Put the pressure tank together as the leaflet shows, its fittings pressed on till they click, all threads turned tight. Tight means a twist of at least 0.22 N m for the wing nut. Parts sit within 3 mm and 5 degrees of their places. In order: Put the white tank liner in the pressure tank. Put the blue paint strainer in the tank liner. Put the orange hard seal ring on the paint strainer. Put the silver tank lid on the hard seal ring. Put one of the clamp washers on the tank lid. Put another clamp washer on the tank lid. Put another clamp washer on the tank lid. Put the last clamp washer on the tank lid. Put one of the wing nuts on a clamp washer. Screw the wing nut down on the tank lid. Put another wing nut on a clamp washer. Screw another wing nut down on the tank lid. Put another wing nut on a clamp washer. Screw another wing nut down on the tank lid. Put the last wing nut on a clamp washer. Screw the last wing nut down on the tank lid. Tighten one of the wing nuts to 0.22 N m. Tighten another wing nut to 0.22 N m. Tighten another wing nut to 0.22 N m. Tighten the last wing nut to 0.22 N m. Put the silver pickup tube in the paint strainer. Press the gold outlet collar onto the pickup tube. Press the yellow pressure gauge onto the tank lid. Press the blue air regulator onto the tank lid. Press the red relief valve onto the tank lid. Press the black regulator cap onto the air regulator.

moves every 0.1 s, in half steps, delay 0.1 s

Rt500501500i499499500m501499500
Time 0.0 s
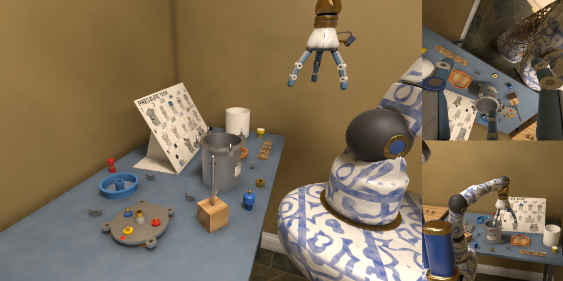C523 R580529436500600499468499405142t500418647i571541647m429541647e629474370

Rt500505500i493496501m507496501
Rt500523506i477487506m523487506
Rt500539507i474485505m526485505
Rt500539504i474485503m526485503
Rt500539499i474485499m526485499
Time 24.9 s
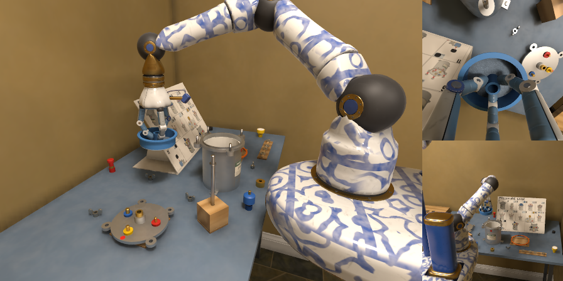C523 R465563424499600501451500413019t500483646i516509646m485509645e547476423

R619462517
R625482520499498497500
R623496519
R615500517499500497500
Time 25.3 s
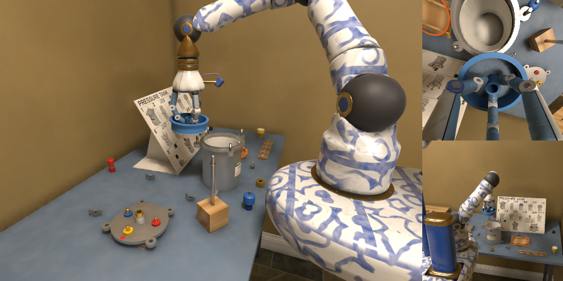C523 R491557427499600501452500412019t500483646i516509646m485509645e570465419

R594502515
R563502510
R534502506
Rt500514493i482490490m514491492
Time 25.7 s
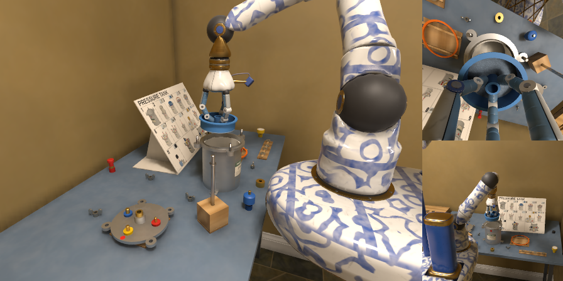C523 R508557430499600500452500412019t500483646i516509646m485509645e582462415

Rt500511495i485492492m511492494
R500498500
hold
Ri486491492
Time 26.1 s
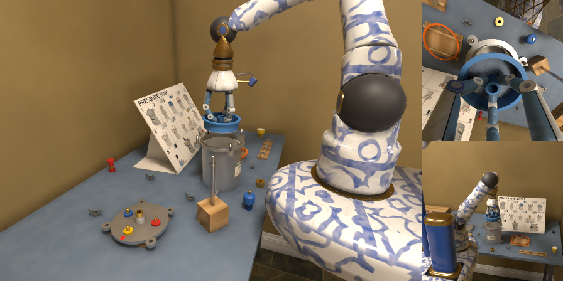C523 R509557430500600500452500412019t500482646i515509646m484509646e583462415

R500500500
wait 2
R504526502501500498500
R505552502500500496500
R504568502t500512494i485490491m513492493
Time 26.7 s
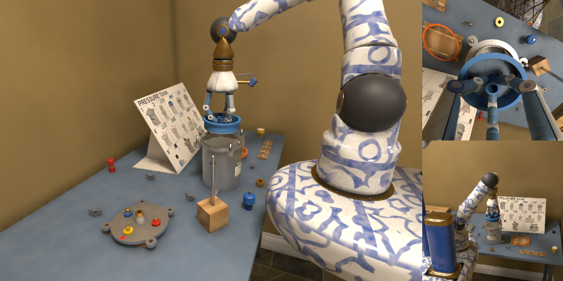C523 R510561430501600500452501413020t500482646i515509646m484509646e581464418

R502572501t500514493i483489490m515491492e476522524
R500560500t500516492i481488488m517490490
R500542500i480487488m518489490
R501528498
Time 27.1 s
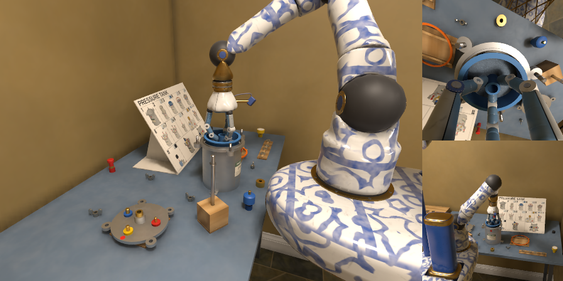C523 R510575430503600500452501412019t500483646i515509646m484509646e576468423

R501518498
R500508500t500514494i483489491m515491492
Rt500512495i486491493m512493494
hold
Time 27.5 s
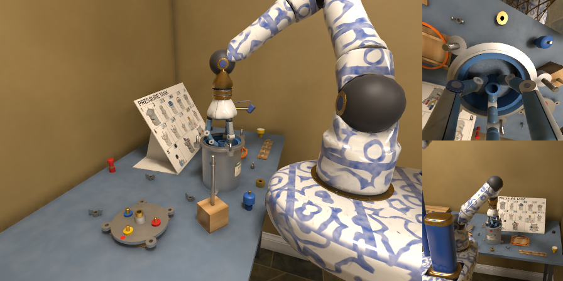C523 R510578430502600500452501412019t500482646i516509647m485509646e576469424

Ri486491492
R500500500t500509496i489493494m509494495
Rt500503499i496498499m503498499
Rt500499500i501500500m499500500
Rt500499500i501501500m499501500
Rt500498500i502501500m499501500
Rt500498500m498501500
R500496500t500494500i505503500m495503500
R500476500
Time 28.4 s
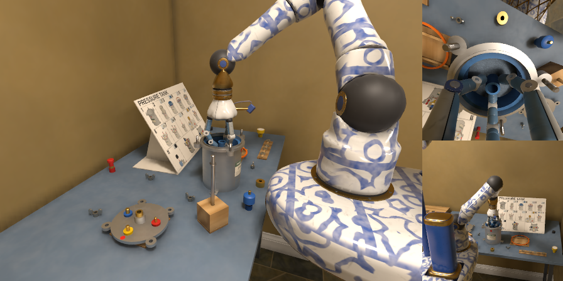C523 R510578430502600500452501412027t500478647i519511647m481511646e576469423

R500454500m497502500
R502436501t500499500
R500432500
R500446500
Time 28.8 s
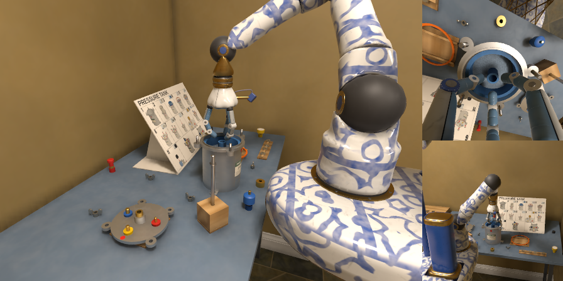C523 R510566430502600500452501413035t500474647i522513647m478513646e580464418

R500466500
R500484500
hold
hold
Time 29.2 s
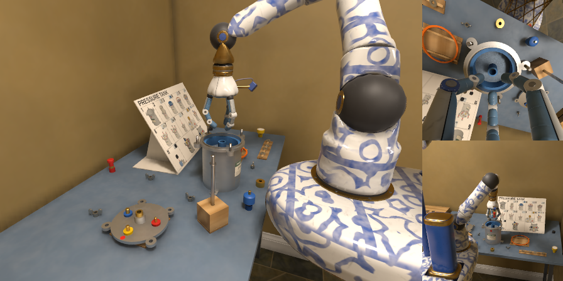C523 R510561430502600500452501412035t500474647i522513647m478513646e581463417

hold
hold
R508498532t500498499i502501499m498501500
R515496566t500492500i506504500m493504501e512512516
R522496599t500487500i511506500m488507501e517522525
